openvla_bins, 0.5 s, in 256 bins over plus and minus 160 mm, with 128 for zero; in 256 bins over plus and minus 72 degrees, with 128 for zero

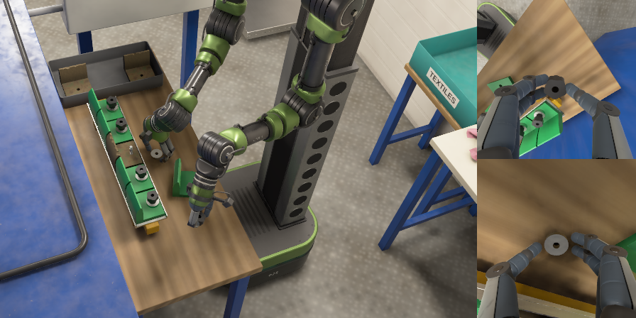R -270 -23 1990, -10 61 78, 83 49 -28, 46, tips 0 -32 145, 12 31 147, -12 31 147. L -107 161 1666, -10 61 79, -39 70 -59, 25, tips 0 21 145, 12 -20 146, -12 -21 146. Base. Camera 2438, 11 -61 -79

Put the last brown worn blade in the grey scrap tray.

123 94 72 130 115 106 92 128 128 128 128 128 128 128 128 128 128 128 128 128 128 128 21 128 128 128 128 128 128 128 128 128 128 128 128
